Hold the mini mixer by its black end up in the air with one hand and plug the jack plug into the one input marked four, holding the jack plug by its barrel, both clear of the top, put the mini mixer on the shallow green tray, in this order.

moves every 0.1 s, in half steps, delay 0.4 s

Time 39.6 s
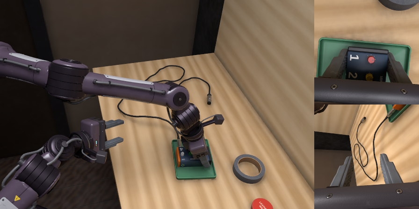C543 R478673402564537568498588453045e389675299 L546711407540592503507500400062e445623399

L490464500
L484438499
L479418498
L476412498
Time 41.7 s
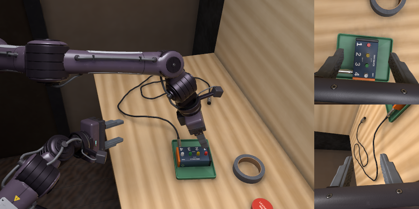C543 R478673401564537568498588453045e389675299 L540683407540592503507500400076e438605393

done
